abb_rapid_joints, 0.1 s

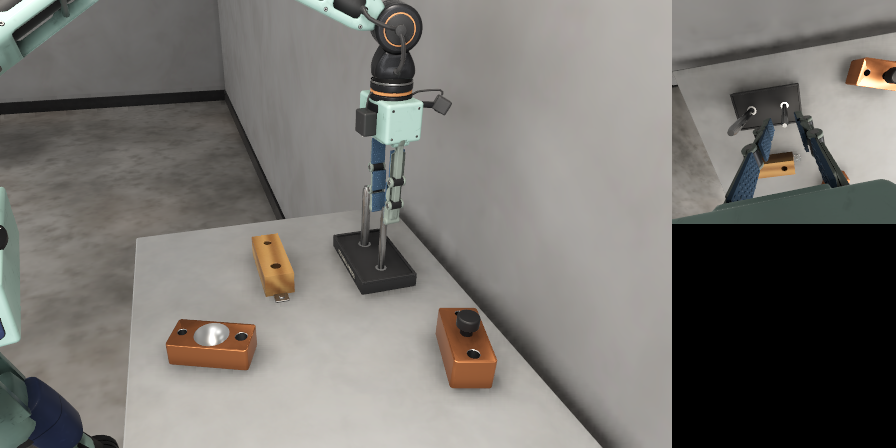R joints -24 55 -44 75 39 65 162, 633 -8 146, 0 0 -100, -9 -100 0, 39. Torso joints 410. Base. Camera 187 -650 528, 43 77 -47, 88 -48 1
MoveAbsJ [-23.9,55.1,-43.7,75.0,38.9,64.6,161.7], vmax, fine, tool0;
g_MoveTo 38.5;
Set_torso [410.2];
Set_base [0.0,0.0,0.0];

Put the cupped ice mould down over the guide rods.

MoveAbsJ [-25.0,49.3,-43.5,80.2,35.5,64.6,152.9], vmax, fine, tool0;
g_MoveTo 72.8;
Set_base [0.0,0.1,0.0];
